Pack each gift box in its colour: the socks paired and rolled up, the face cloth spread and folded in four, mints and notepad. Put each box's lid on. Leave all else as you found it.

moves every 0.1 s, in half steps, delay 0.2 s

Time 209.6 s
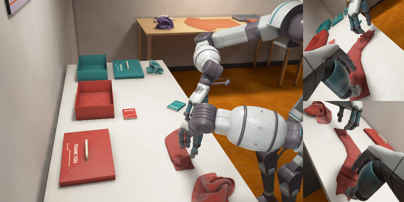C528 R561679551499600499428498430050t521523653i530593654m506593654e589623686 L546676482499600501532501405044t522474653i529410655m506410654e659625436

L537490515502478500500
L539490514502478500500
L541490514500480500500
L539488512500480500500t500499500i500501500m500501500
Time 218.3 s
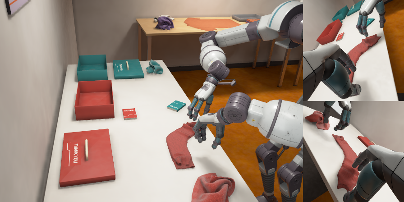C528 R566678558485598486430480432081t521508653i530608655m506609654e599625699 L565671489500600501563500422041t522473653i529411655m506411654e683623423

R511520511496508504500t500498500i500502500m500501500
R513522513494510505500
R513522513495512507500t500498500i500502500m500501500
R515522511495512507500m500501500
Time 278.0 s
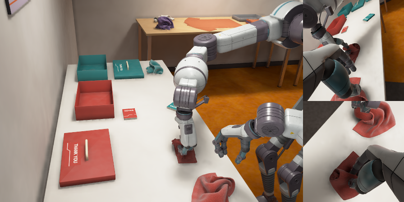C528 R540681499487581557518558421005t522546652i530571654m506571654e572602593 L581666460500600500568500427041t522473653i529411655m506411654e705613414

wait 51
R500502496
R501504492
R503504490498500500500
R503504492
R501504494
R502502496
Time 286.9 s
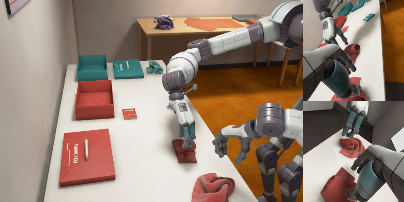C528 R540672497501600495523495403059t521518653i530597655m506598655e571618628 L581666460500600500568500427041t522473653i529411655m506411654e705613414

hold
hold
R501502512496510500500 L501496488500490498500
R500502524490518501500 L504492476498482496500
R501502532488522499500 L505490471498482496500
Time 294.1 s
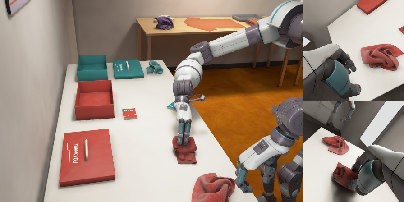C528 R540680505495594466488466407010t523544652i530575654m506575654e580631656 L587653413525597505595474519041t522473653i529411655m506411654e712601411

R502480480526490498500t500511497
R504482480526490498500
R504488478526490498500i499492498
R504490476526488500500
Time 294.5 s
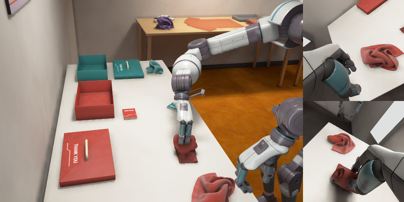C528 R541676502499599484494484401010t522544652i530574654m506574654e574622645 L587653413525597505595474519041t522473653i529411655m506411654e712601411

R504492474528486501500
R504492474528486501500m501496499e485456421
R504492474528488501500
R504492474528488501500t500512496
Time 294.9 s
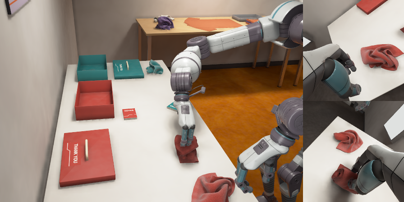C528 R542675498500600504504504400010t522544653i529574654m506574653e570615631 L587653413525597505595474519041t522473653i529411655m506411654e712601411

R506500473526486504500
R508504473527484506500i500492497
R508506473525484506500
R508506473525486506500
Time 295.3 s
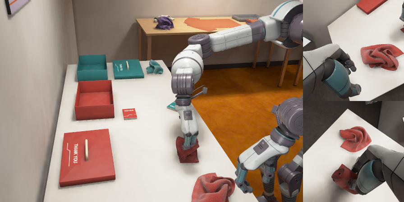C528 R543674493497597524513524404010t522544653i529574654m506573654e568607614 L587653413525597505595474519041t522473653i529411655m506411654e712601411

R508508473525486506500i500492498
R508506473525484506500
R506508479520488504500
R505512484514490505500
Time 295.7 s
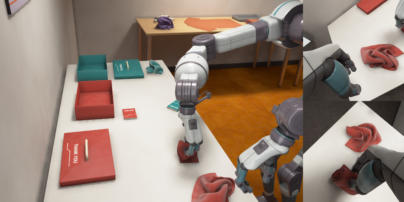C528 R544676488490591541523542412009t523544653i530573654m506573654e571603596 L587653413525597505595474519041t522473653i529411655m506411654e712601411

R503514488512492505500m500496499
R503514488512492505500
R505514488512492505500
R505512486511492505500e516492460
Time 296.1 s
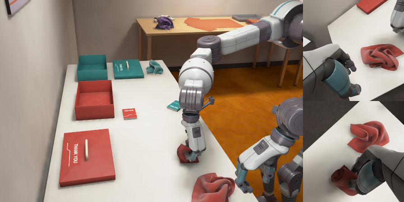C528 R545678485484585550527553419009t523544653i530573654m506573654e575602584 L587653413525597505595474519041t522473653i529411655m506411654e712601411

R503508492508496503500
R500502498
hold
hold
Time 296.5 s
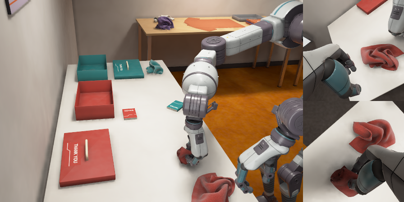C528 R546680483480581555529559425009t523544653i530573654m506573654e578601576 L587653413525597505595474519041t522473653i529411655m506411654e712601411

hold
R502502496498500500500
R503504492498502500500
R503504492498504500500
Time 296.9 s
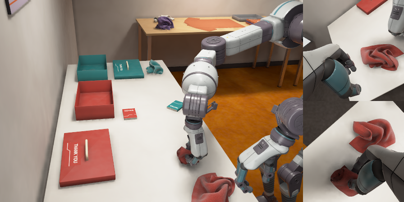C528 R545680483480581555529559424009t523544653i530573654m506573654e578601575 L587653413525597505595474519041t522473653i529411655m506411654e712601411

R501504492498504500500
R501502494
R501502494502502500500t500512497
R502500496t500510497i500493498m500497499
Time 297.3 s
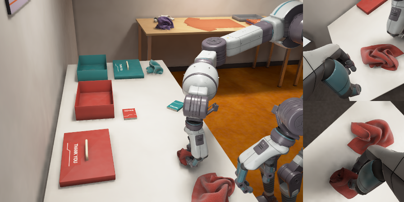C528 R546681481481582554527558423009t522544653i530573654m506573654e579601575 L587653413525597505595474519041t522473653i529411655m506411654e712601411

R504500496502500500500
R502500496502500502500t500507498i500496498m500499499
R502500496504500502500t499501499i500499499m500501500
R502500496t499495500i500504500m500505500
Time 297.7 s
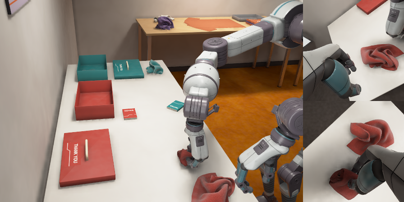C528 R546681480481581556526559423009t523543653i530573654m506573654e580601573 L587653413525597505595474519041t522473653i529411655m506411654e712601411

R502500496t499497500i500502500m500503500
R502500496496500500500t499495500i500505500m500505500
R502498496492500497500m500503500
R502498496489500495500t499495500i500505500m500503500
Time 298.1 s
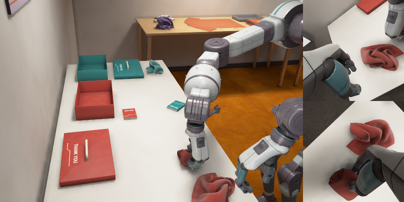C528 R547681479481580557526560424018t522539653i530577654m506577654e581601571 L587653413525597505595474519041t522473653i529411655m506411654e712601411

R500500498490500497500t500497500i500502500
R500500498490500497500i500502500m500502500
R502500496488500495500t500499500m500503500
R502500496488500495500t500499500i500502500
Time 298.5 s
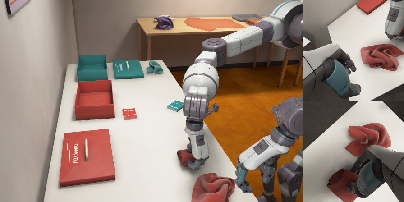C528 R547681478483585550527553420027t521534653i530582654m506580654e579603575 L587653413525597505595474519041t522473653i529411655m506411654e712601411

R502500496488500495500t500498500m500503500
R504498496489500495500t500498500i500502500
R500498498488500495500t500498500m500502500
R499490506481500494500t500496500i500504500m500504500e482506548
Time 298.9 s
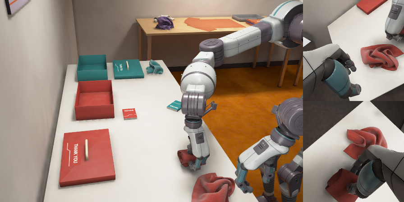C528 R548681477486589543529545416031t521533653i530583654m506584654e577604579 L587653413525597505595474519041t522473653i529411655m506411654e712601411

R495482514473500490500t500498500i500502500m500502500e474512571
R492476521469500489500t500495500i500505500m500504500e475520583
R494478523469500489500t500498500i500502500m500502500
R494476521469500489500t500495500i500505500m500505500
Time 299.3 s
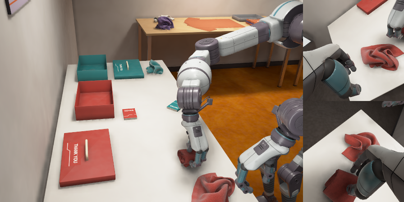C528 R547678478491596525531527409038t521529653i530587654m506587654e573607593 L587654413525597505595474519041t522473653i529411655m506411654e712601411

R494478519469500487500t500498500i500501500m500502500
R494480519469500487500t500495500i500504500m500504500
R494482519471500489500t500493500i500506500m500506500
R495488512481500494500t501492500i500507500m500507500
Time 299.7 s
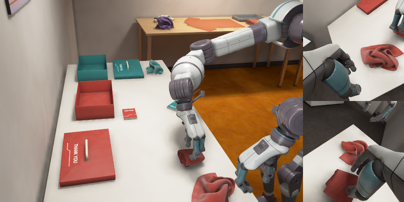C528 R546673481498600505532505406045t521526653i530591654m506591654e571612605 L587653413525597505595474519041t522473653i529411655m506411654e712601411

hold
hold
hold
hold
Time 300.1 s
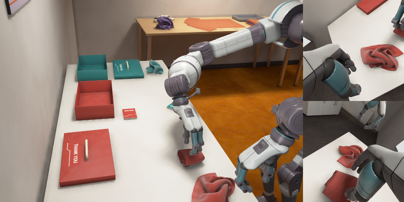C528 R545671483502600494532493406059t522518653i530597654m506598654e571618614 L587653413525597505595474519041t522473653i529411655m506411654e712601411

hold
hold
hold
hold
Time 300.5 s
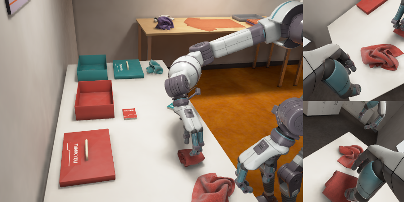C528 R545671483502600494532494406060t522518653i530598654m506598654e571618614 L587653413525597505595474519041t522473653i529411655m506411654e712601411

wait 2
R500500502
R499502510496504498500
R496504520490508497500i500501500
R494506527488508495500e503518550
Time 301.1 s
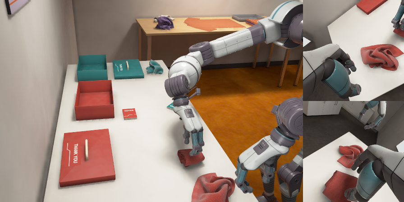C528 R545671483502600494532493406060t522518653i530598654m506598654e571618614 L587653413525597505595474519041t522473653i529411655m506411654e712601411

R493506529488508495500m500501500
R494506527488508497500
R496506524488510497500t500499500
R494504525486510495500
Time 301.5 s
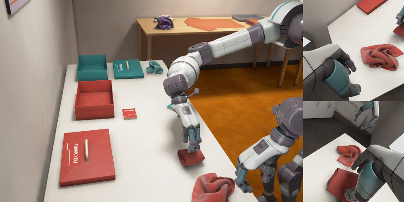C528 R544672488504599485526484405061t522517653i530598654m506599654e572621623 L587653413525597505595474519041t522473653i529411655m506411654e712601411

R496508524486508495500
R496516518486504495500
R499522508482502496500
R500528504482500496500
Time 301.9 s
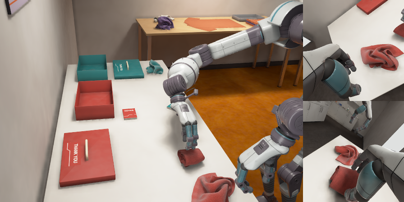C528 R543673493505596474519474405062t522517653i530598654m506599654e574627633 L587653413525597505595474519041t522473653i529411655m506411654e712601411

R500528502482500496500
R500526500480500496500
R500528502480500496500
R500528504482500498500
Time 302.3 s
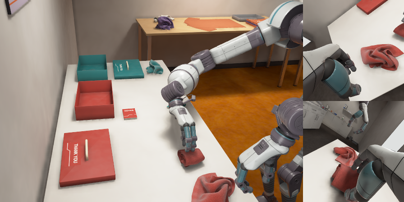C528 R543678494508592461518460410062t522517653i530598654m506599654e579637637 L587653413525597505595474519041t522473653i529411655m506411654e712601411

R500526502482500498500t500502500i500498500m500499500e526538504
R500516500i500499500m500499500e516520501
R500508498500500500500t500506500i500497500m500498500
R501508494t500509500i500494500m500497500
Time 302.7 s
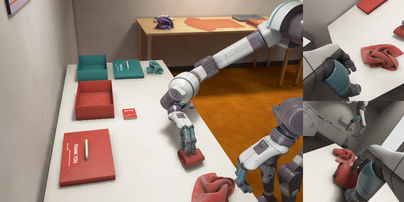C528 R543684494510585449517448416059t522519653i530598654m506599654e586647638 L587653413525597505595474519041t522473653i529411655m506411654e712601411

R501510494504500500500m500497500
R500508496504500500500t500511499i500492499m500495499
R500506496504500502500t500510498i500491499m500494499
R502504496504500502500t500509498i500492499m500494499
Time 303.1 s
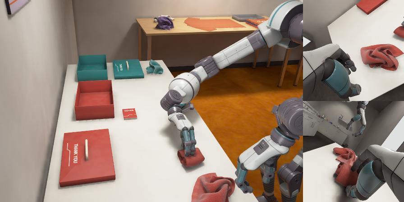C528 R543685493510587451517450415044t522529653i530591654m506595654e586646637 L587654413525597505595474519041t522473653i529411655m506411654e712601411

R502502496t500507499i500493499m500494500
R502502496498500500500t500506499i500494499m500495500
R502504498496500498500m500496500
R500502498494500499500t501505500i500495500m500496500
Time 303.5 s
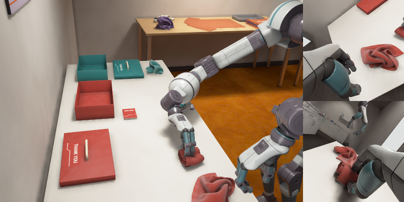C528 R543686492510587452517451414027t522538651i530583653m506587653e585646636 L587653413525597505595474519041t522473653i529411655m506411654e712601411

R500502498494500499500m500496500
R502502498494500499500t500505500i499495500m500496500
R500502498492500499500t500506499i499494499m500495500
R500504496492500499500t500506499i500494499
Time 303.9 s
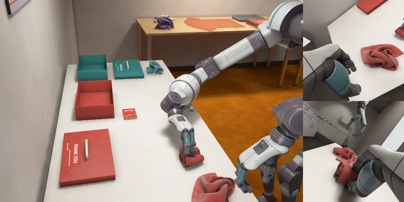C528 R544686492511585449517448416020t522541651i530580654m506584654e587648636 L587653413525597505595474519041t522473653i529411655m506411654e712601411

R500504496494500499500t501506498i500494498m500495499
R500502498494500499500t501507499i500494499
R502504498494500499500m500496499
R502504496492500499500i500494499
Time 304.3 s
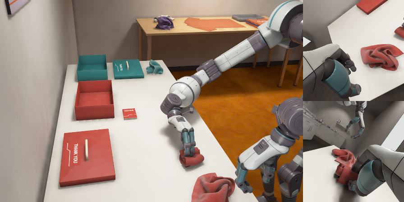C528 R544686491511582444516443419015t522543651i530577653m506580654e589651635 L587653413525597505595474519041t522473653i529411655m506411654e712601411

R500502496492500499500t500507498i500492498m500496499
Rt500508498m500495499
hold
hold
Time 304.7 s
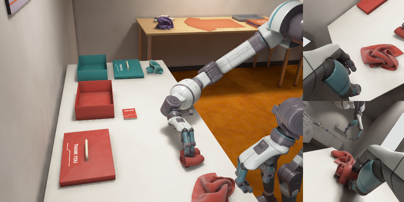C528 R544686490512579440515439422013t522544652i530577654m506579654e591654634 L587653413525597505595474519041t522473653i529411655m506411654e712601411

Ri500492498
Rt501508498
Rm501496499
Rt501509498i499492498
Ri499491498m500495499
hold
Rt501510497m500495498
Ri500490497m500495498
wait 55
R500492498506502501500
R500482498510504501500
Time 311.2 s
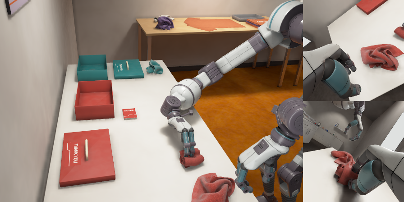C528 R544686490512579440515439422012t522544652i530576655m505577654e592654634 L587653413525597505595474519041t522473653i529411655m506411654e712601411

R500474500510504503500
R500476500510504503500t501511497e473464515
R498474500512502503500
R498472500512502501500m501496499
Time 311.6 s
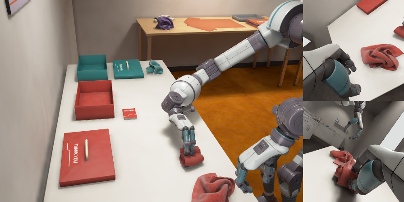C528 R544682490510583445514444418011t522544652i530575655m505576654e589650636 L587653413525597505595474519041t522473653i529411655m506411654e712601411

R493468509510508501500m501495499
R488464519510514501500
R484458524508516501500i500490497
R484456524508516501500t500512496
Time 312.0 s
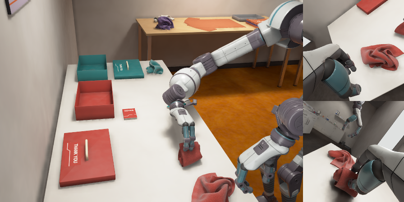C528 R542676492506588452511452413011t522544652i530575655m506575654e583642639 L587654413525597505595474519041t522473653i529411655m506411654e712601411

R486460521510516499500e477448532
R484458522510516499500e476446528
R484460522508516501500e482450528
R482460524508516501500
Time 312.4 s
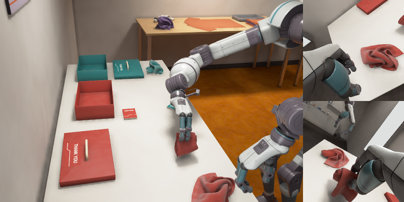C528 R539667497501591458500458409010t522544652i530574655m506575654e578632646 L587653413525597505595474519041t522473653i529411655m506411654e712601411

R477468530506518499500
R473478537504520498500
R467482539504522500500
R467482539504522500500
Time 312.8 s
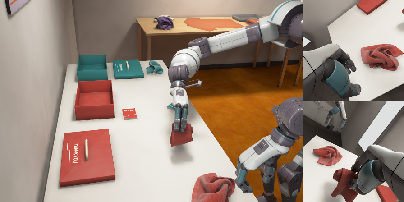C528 R534660503496593463488463408010t522544652i530574655m506575654e575622652 L587653413525597505595474519041t522473653i529411655m506411654e712601411

R468482541504522500500
R469482539504522500500
R467480539504522500500e502484526
R467482539502520500500e502484524
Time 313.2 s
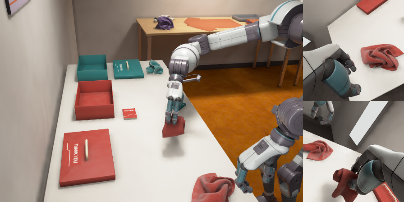C528 R527656512490594467472465410010t521544652i530574654m506575655e576619659 L587653413525597505595474519041t522473653i529411655m506411654e712601411

R465480539502522500500
R467482539504522498500
R469482539504522500500
R467482539504522500500
